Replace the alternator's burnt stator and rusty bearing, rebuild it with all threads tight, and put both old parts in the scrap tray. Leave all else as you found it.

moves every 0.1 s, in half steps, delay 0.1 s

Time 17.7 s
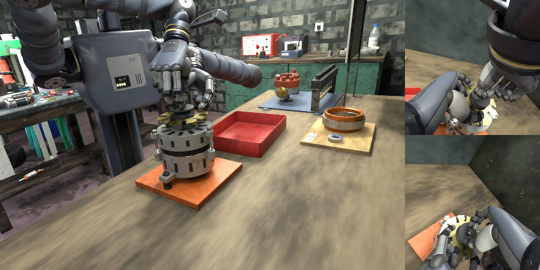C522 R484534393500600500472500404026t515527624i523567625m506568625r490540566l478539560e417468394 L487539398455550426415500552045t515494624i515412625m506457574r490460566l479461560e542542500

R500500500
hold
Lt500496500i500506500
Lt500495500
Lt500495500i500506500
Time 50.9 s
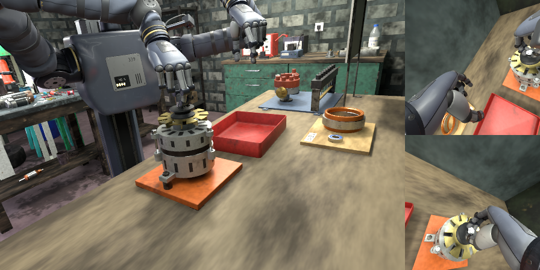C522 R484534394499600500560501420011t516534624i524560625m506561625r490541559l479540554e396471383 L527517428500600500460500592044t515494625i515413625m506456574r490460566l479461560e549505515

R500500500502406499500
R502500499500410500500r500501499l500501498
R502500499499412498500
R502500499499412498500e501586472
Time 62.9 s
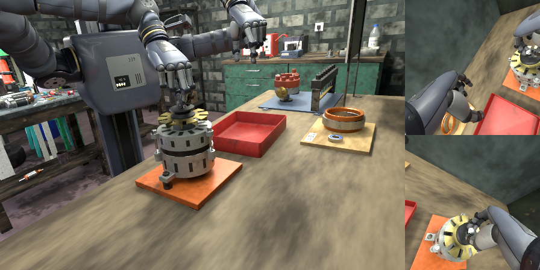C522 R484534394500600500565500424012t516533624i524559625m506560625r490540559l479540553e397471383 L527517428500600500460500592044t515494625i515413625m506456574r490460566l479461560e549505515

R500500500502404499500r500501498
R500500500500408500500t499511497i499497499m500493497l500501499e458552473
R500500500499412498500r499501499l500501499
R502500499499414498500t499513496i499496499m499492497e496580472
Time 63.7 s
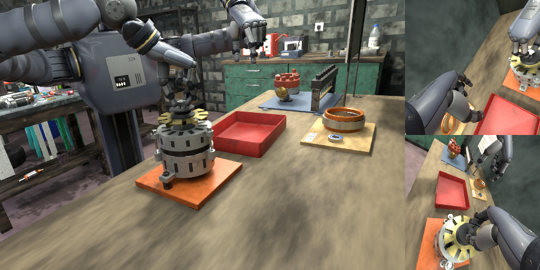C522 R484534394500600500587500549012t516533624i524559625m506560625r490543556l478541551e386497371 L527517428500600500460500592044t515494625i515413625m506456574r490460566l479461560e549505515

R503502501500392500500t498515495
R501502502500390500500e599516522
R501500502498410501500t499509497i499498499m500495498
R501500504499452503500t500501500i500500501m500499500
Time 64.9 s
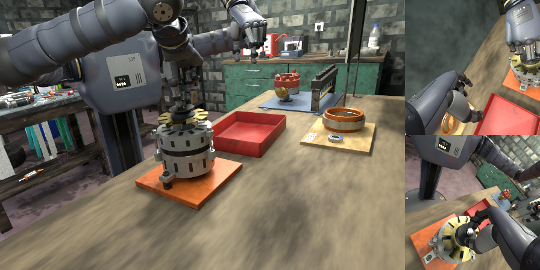C522 R484534394500600500515500599027t515525624i524566625m506568625r490541560l478540554e409504375 L527517428500600500460500592044t515494625i515413625m506456574r490460566l479461560e549505515

R500500500500520500500t500501500i500501500r500499505l500500503
R500500500498564501500r500500502l500500502e436496481
R497500499498596501500r500500502
R496498499499608498500e404476481
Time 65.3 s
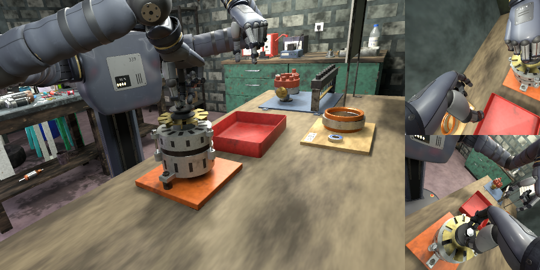C522 R484534394499600499545501589027t515526624i524568625m506568625r490540565l478540558e403504373 L527518428500600500460500592044t515494625i515413625m506456574r490460566l479461560e549505515

R498498501501606497500l501500501
R501498502501598497500e430448502
R501498502499592498500
R500498500500590500500
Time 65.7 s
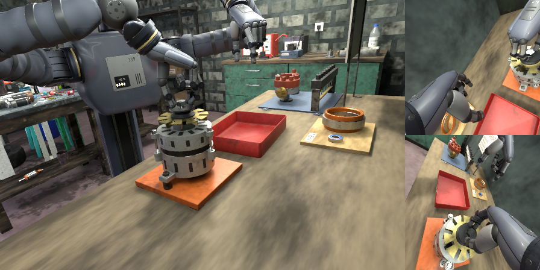C522 R484534394500600500594501533027t515526624i524568625m506568625r490540566l479540559e386496371 L527517428500600500460500592044t515494625i515413625m506456574r490460566l479461560e549505515

R500500500502588499500e492440518
R501500502502588499500
R501498502500588500500
R501500502500592500500
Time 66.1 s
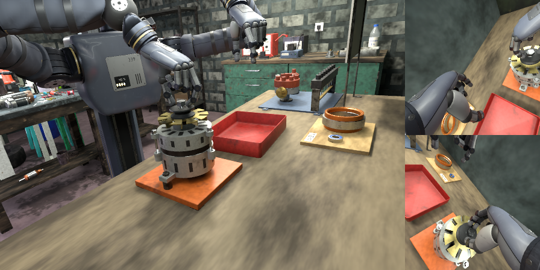C522 R484534394500600500595501468027t515526624i524568625m506568625r490540566l479540559e383483375 L527517428500600500460500592044t515494625i515413625m506456574r490460566l479461560e549505515

R502500499500600500500e564444536
R502500499500606500500
R500498500500610500500
R500500500501610502500e595470551
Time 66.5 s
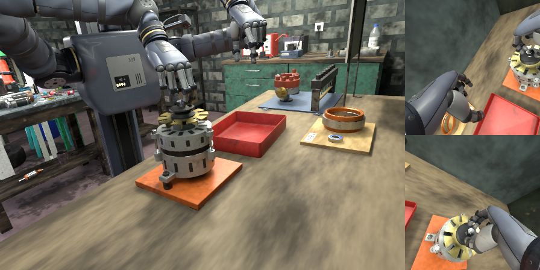C522 R484534394501600500547500412027t515526624i524568625m506568625r490540566l479540559e396472382 L527517428500600500460500592044t515494625i515413625m506456574r490460566l479461560e549505515

R500500500501610502500e593474558
R501500502499600503500e581484554
R499500504499560503500
hold
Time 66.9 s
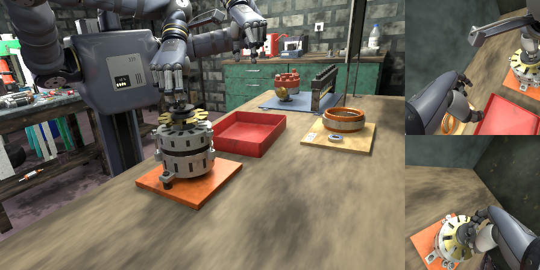C522 R484534394500600499475499403027t515526624i524568625m506568625r490540566l479540559e415467393 L527517428500600500460500592044t515494625i515413625m506456574r490460566l479461560e549505515

R497500499
Rt500505500i500496500m500495500
hold
Rt500505500i500496500m500495500
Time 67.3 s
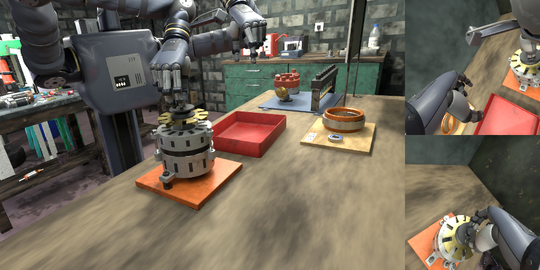C522 R484534394500600500472500404022t515528624i524566625m506565625r490540566l479540559e417467394 L527517428500600500460500592044t515494625i515413625m506456574r490460566l479461560e549505515

Rt500504500i500496500m501495500
Rt500504500i500496500m501495500
Rt500502500i500496500m500500499
Rt500499500
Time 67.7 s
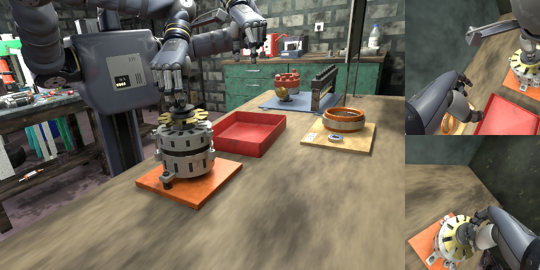C522 R484534394499600500472500404015t515532625i524561625m507561626r490540566l479540559e417467394 L527517428500600500460500592044t515494625i515413625m506456574r490460566l479461560e549505515

Rt500507498i499498499m499495498r500500499
Rt501513496i499496498m500492498r500500497l500500497
Rt501513496m500492498
R498500501500490500500i499496499r500500497
R500500500502450499500r500500497l501500498
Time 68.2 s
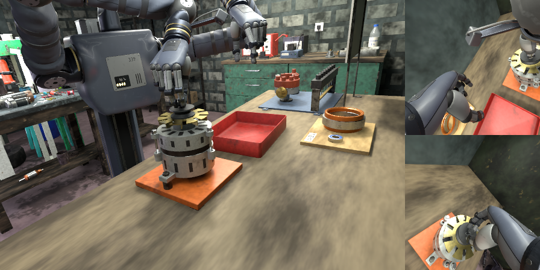C522 R484534394499600500473500404013t516533624i524560625m506561625r490540563l479540557e417467394 L527517428500600500460500592044t515494625i515413625m506456574r490460566l479461560e549505515

R500500500502412499500t500511497l501501498e430500464
R498500501499396498500r500500497l500501498
R498500501499392498500e408522450
R500500500500390500500t499513496i499495498m500492497r500501497l500500498
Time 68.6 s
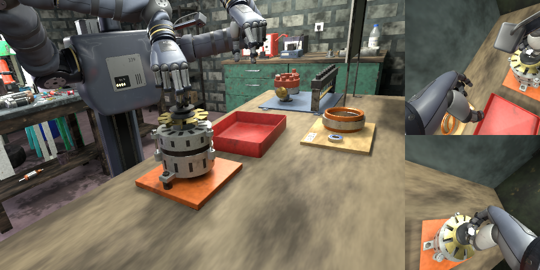C522 R484534394500600500536500407012t516533624i523560625m506561625r490540560l479541554e404468388 L527517428500600500460500592044t515494625i515413625m506456574r490460566l479461560e549505515

R500500500500392500500t499515495i499494498l500501498
R500500500500400500500t499513496i499495498r500501498l500501498e431550463
R500500500500408500500t499511497i500496499m499493498r500501498l500501498
R502500499502410499500t499513496m499493497
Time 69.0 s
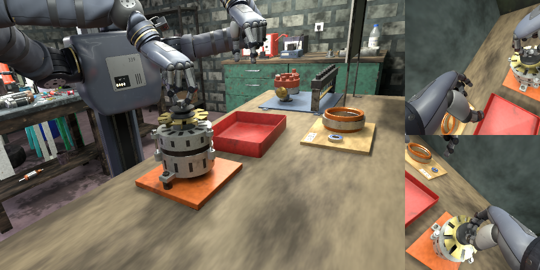C522 R484534394499600500591500459012t516533624i523560625m507561625r490541557l478542552e387477378 L527517428500600500460500592044t515494625i515413625m506456574r490460566l479461560e549505515

R502500499502412499500t499512496r499501499
R502500499499412498500t499513496r499501499e504578475
R500500500499410498500t499515495i499496498m500493497
R500502500500406500500t499517494i499495498m500492497
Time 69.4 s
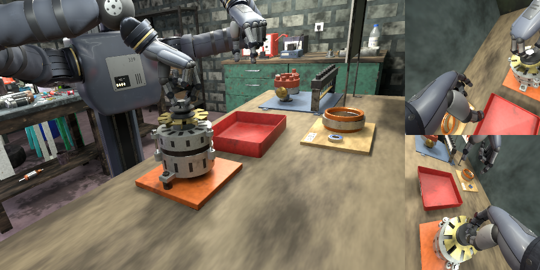C522 R484534394500600500597500524012t516533624i524559625m506560625r490542556l478542551e383491372 L527517428500600500460500592044t515494625i515413625m506456574r490460566l479461560e549505515

R503502501498400501500
R503500501498394501500
R501502502499390503500m500491496
R501502502501394502500t500513496i499496499m500493497e599510526
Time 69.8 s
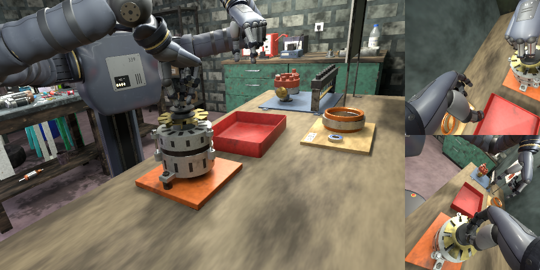C522 R484534393501600500554500584011t515533624i524559624m506561626r490543556l478542551e395503371 L527517428500600500460500592044t515494625i515413625m506456574r490460566l479461560e549505515

R501500504500430500500t500505499i499499500m500497499
R501500504498472501500t500499500i500501500m500501500
Rt499499500i500502500m500502500
Rt499498500i500503500m500504500
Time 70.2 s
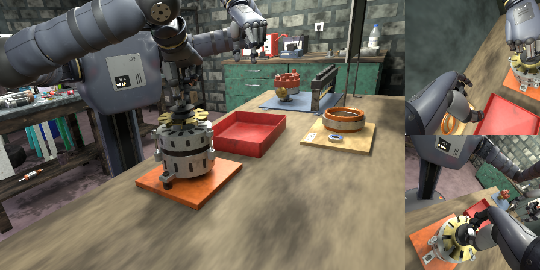C522 R484534394501600501515499599015t516531625i524560625m506561626r490543556l478542551e408504375 L527517428500600500460500592044t515494625i515413625m506456574r490460566l479461560e549505515

Rt500497499i500504500m500505500
Rt500496499i500506500m500506500r500498503l500499501
Rt500496500m500504500r500498506l501498505
Rr500499505l500498504
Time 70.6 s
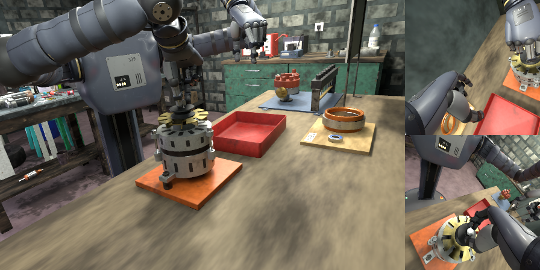C522 R484534394501600500515500599025t516527624i524566625m506567626r490541557l478541551e409504375 L527517428500600500460500592044t515494625i515413625m506456574r490460566l479461560e549505515

Rt500499501i500501501r500500503l500500504
R500500500500506500500r500500502l500499504
R500500500500542500500t500501500r500500502l501499504
R499500498500582500500r500500502e422492477
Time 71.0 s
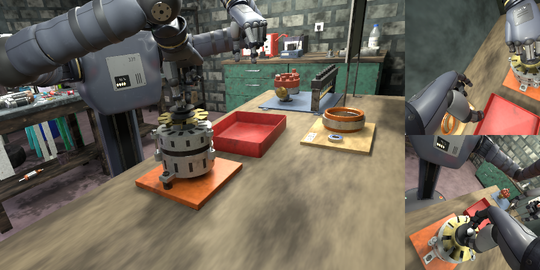C522 R484534394500600500520500598028t515525625i524567626m506568626r490541562l478539557e408504375 L527517428500600500460500592044t515494625i515413625m506456574r490460566l479461560e549505515

R496500499500604500500r500500502
R496498499500608500500r500500502
R501498502499602498500r500500502e427456497
R503498501501594497500e443440506
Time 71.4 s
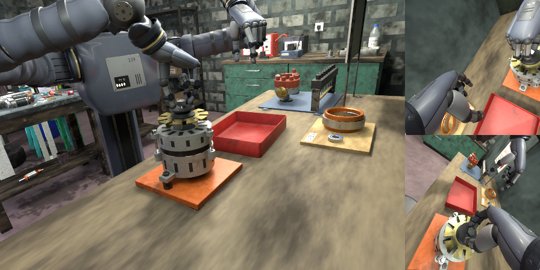C522 R484534393499600499582501557027t515526625i524567626m506568626r490540565l479539559e391501371 L526517428500600500460500592044t515494625i515413625m506456574r490460566l479461560e549505515

R501498502502590499500
R499500503500588500500
R498500501500588500500
R501498502502590499500e519442523
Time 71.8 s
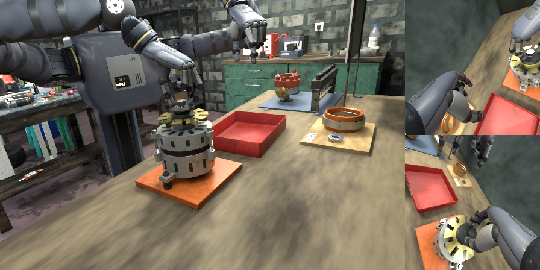C522 R484534394499600500600501493027t515526625i524567626m506568626r490540566l479539559e383488373 L527517428500600500460500592044t515494625i515413625m506456574r490460566l479461560e549505515

R503498501500590500500
R503500501500596500500
R500500500500604500500e574448539
R500500500500608500500
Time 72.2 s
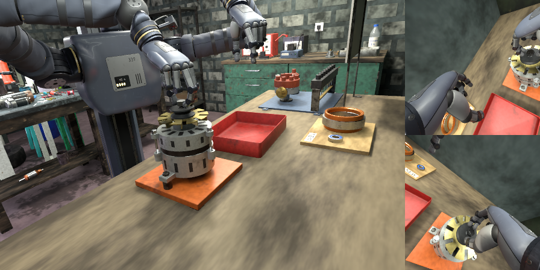C522 R484534394500600501571500430027t515526625i524567626m506568626r490540566l479539559e390477378 L527517428500600500460500592044t515494625i515413625m506456574r490460566l479461560e549505515

R500500500500610500500e592464550
R500500500501610502500
R501500502501608502500e591480557
R501502502501580502500
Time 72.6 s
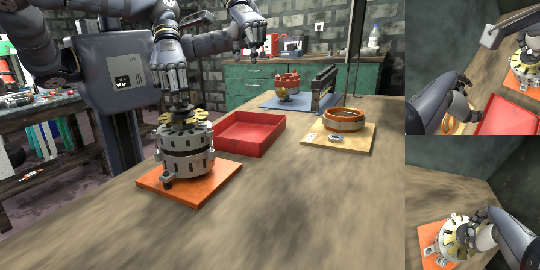C522 R484534394501600500498500400027t515526625i524567626m506568626r490540566l479539559e408469388 L527517428500600500460500592044t515494625i515413625m506456574r490460566l479461560e549505515

R501498502500538500500
hold
R498500501501500502500
hold
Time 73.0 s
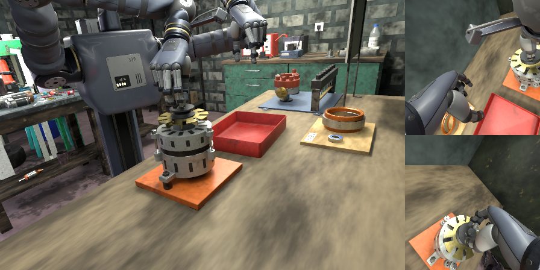C522 R484534394501600500471500404027t515526625i524567626m506568626r490540566l479539559e417468394 L527517428500600500460500592044t515494625i515413625m506456574r490460566l479461560e549505515

Rt500502500i500498500m500499500
Rt500506500i500494500m500494500
Ri500494500
Rt499505500i500493500m500494500
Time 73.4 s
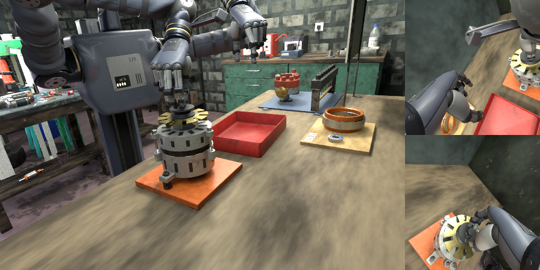C522 R484534394500600500472500404020t516530625i524564626m506565626r490540566l479539559e417468394 L527517428500600500460500592044t515494625i515413625m506456574r490460566l479461560e549505515

Rt499505500m500494500
Rt500502499i499497499m500498499
Rt501509497i499495498m500496498r500500499l500500499
Rt502515495i498492497m500493496r500500497l501500497
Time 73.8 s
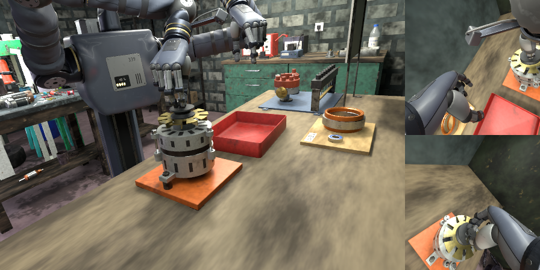C522 R484534394500600500472500404015t515532625i524561626m506562626r490540566l479539559e417468394 L527517428500600500460500592044t515494625i515413625m506456574r490460566l479461560e549505515

Rt502517494i498491497m499491496
R498500501500472500500r500500497l501501497
R500500500500428500500t501516495i498491497r500500497e443494472
R497498499500400500500m500491496l500500498
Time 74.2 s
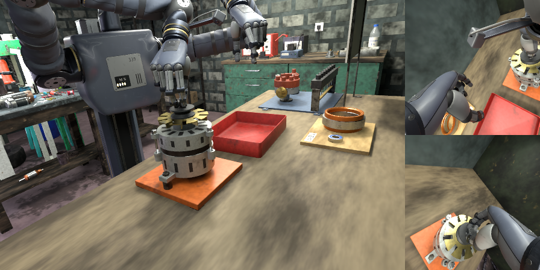C522 R484534394499600500487500401012t516534624i524560626m505562625r490540562l479540556e415468393 L527517428500600500460500592044t515494625i515413625m506456574r490460566l479461560e549505515

R497498499499392498500r500500497l500500498
R498498501502392499500e405530449
R500498500502392499500t500515495r500501497l500501498
R500498500500396500500e422548460
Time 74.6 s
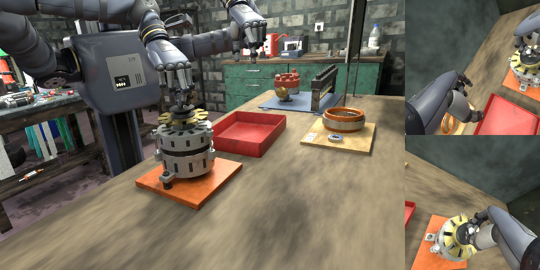C522 R484534394499600500563501422012t516534624i524559625m505562625r490540559l479540553e397471383 L527517428500600500460500592044t515494625i515413625m506456574r490460566l479461560e549505515

R499500498499404498500
R500498500501410497500r500501498l500501499
R499500498502412499500
R502500499500412500500e496566476
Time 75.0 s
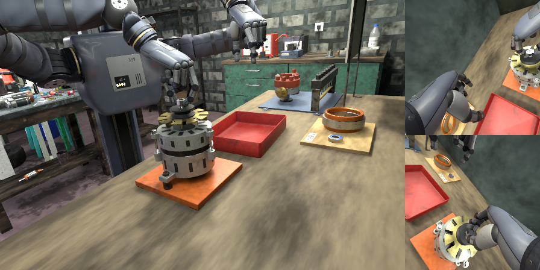C522 R484533394500600500599500483012t516534624i524559625m505562625r490542557l478541552e383482375 L527517428500600500460500592044t515494625i515413625m506456574r490460566l479461560e549505515

R502500499500410500500r499501499l500501499e517582477
R502500499500408500500
R500502500500404500500
R500500500498396501500
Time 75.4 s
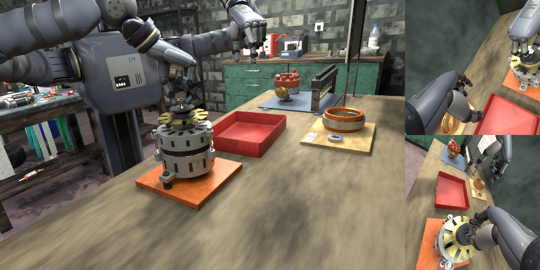C522 R484533394500600500587500549012t516534624i524559625m505561625r489543556l478542551e386498371 L527517428500600500460500592044t515494625i515413625m506456574r490460566l479461560e549505515

R503500501498392501500e588524513
R503500501500390500500t499516495
R501500502501410502500
R501500502499454503500
